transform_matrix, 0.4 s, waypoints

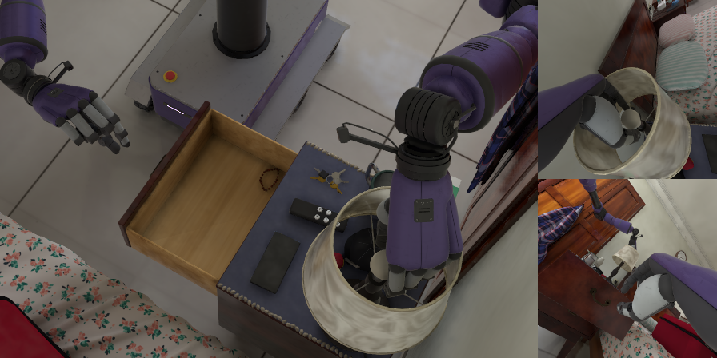R 708 15 147, 17 85 -51, -1 51 86, 13, tips 26 54 218, 37 110 219, 3 76 130, -17 70 116, -37 69 104. L 814 787 579, 1 -1 -100, -83 -56 -1, 41, tips 26 -35 218, 26 -129 219, 11 -76 129, -17 -71 114, -37 -69 104. Camera 1349 753 1901, -39 -17 -90, -49 87 5
right matrix: -0.985 -0.006 0.172 0.708 0.145 0.514 0.846 0.015 -0.093 0.858 -0.505 0.147; gripper: 0.013; thumb: 0.026 0.054 0.218; index: 0.037 0.110 0.219; middle: 0.003 0.076 0.130; ring: -0.017 0.070 0.116; little: -0.037 0.069 0.104
left matrix: 0.558 -0.829 0.015 0.814 -0.829 -0.558 -0.011 0.787 0.018 -0.006 -1.000 0.579; gripper: 0.041; thumb: 0.026 -0.035 0.218; index: 0.026 -0.129 0.219; middle: 0.011 -0.076 0.129; ring: -0.017 -0.071 0.114; little: -0.037 -0.069 0.104

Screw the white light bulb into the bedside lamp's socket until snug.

right matrix: -0.985 -0.006 0.172 0.709 0.145 0.514 0.846 0.015 -0.093 0.858 -0.506 0.147; index: 0.036 0.111 0.220
left matrix: 0.955 -0.296 0.001 0.814 -0.296 -0.955 0.000 0.787 0.001 0.000 -1.000 0.579; gripper: 0.035; thumb: 0.026 -0.044 0.218; index: 0.026 -0.124 0.219; middle: 0.011 -0.076 0.130; ring: -0.017 -0.070 0.116
